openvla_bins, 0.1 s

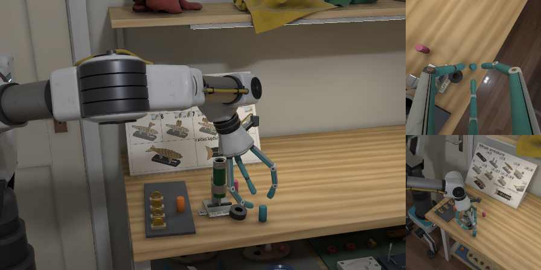R 134 151 1152, 37 82 43, 25 36 -90, 46, tips 0 -29 200, 26 15 200, -26 15 200. Camera 639, -1 -93 -37

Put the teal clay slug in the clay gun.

130 133 130 128 128 128 52 128 129 128 128 128 128 128 128 128
